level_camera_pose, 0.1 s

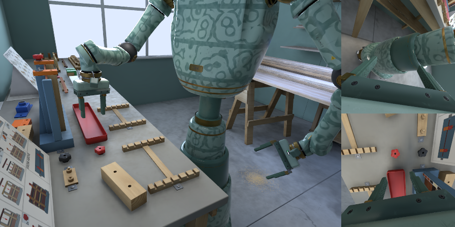R -270 312 708, -4 100 -3, -79 -5 -62, 61. L 410 519 726, -75 62 24, -23 -58 78, 110. Base. Camera 1258, 2 39 92, 100 -4 0
R432578427496600497421495438061 L603630432425562524477442578110 B500500500

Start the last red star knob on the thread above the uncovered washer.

R436586423498600497440497420061 L602630432
